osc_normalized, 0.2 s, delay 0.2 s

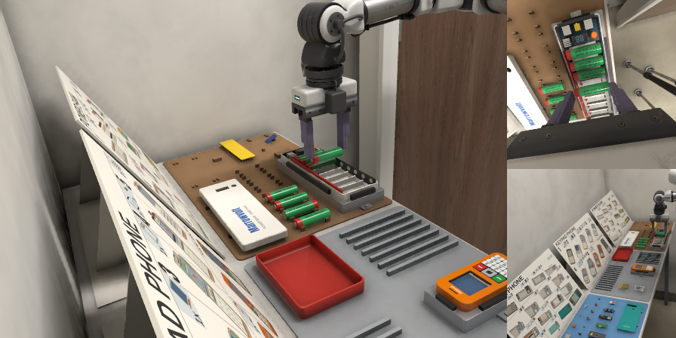R 552 -204 78, 0 0 -100, -91 -42 -1, 64. Base. Camera 670 556 405, 3 -90 -43, -99 2 -10

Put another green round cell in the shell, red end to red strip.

[0.001, 0.001, -0.010, -0.010, 0.023, 0.001, 0.01, 0.000, 0.000, 0.000]
